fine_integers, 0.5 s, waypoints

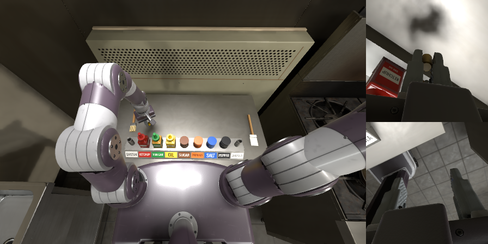R 166 -457 1070, 0 0 -100, -26 -97 0, 62. L 411 199 972, 1 0 -100, 47 -88 0, 14. Base. Head 0 60. Camera 8 -1 1688, 50 0 -87, 0 -100 0
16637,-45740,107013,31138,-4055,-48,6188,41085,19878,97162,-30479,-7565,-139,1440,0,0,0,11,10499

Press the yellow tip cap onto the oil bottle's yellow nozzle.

16647,-45777,107003,31137,-4052,-42,6188,34189,10793,105749,-31298,-2778,91,31,1,1,1,17,10496
